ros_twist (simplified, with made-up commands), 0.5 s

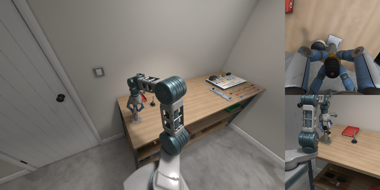R 535 1 994, 0 0 -100, -93 37 0, 34, tips 0 -26 156, 26 0 157, 0 27 157, -27 0 157. Base. Camera 21 133 1572, 73 -27 -62, -35 -94 0

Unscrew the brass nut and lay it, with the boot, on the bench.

twist: {linear: {x: -0.049, y: -0.060, z: 0.131}, angular: {x: -0.01, y: 0.01, z: -0.46}}
gripper: {position: 0.019}
thumb: {thumb_x: 0.000, thumb_y: 0.000, thumb_z: 0.000}
index: {index_x: 0.000, index_y: 0.000, index_z: 0.000}
middle: {middle_x: 0.000, middle_y: 0.000, middle_z: 0.000}
ring: {ring_x: 0.000, ring_y: 0.000, ring_z: 0.000}
cmd_vel: {linear: {x: 0.000, y: 0.000}, angular: {z: 0.000}}
